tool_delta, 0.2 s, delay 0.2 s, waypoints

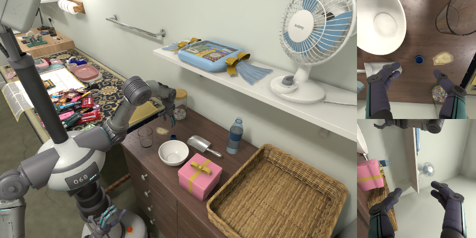R -197 638 319, 66 -47 59, -35 -88 -31, 44, tips 0 -28 96, 8 27 97, -8 27 96. L -50 659 790, 0 100 0, -69 0 72, 50, tips 0 32 96, 8 -30 96, -8 -30 97. Camera 807, 0 63 78, 100 0 0

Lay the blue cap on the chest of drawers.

done
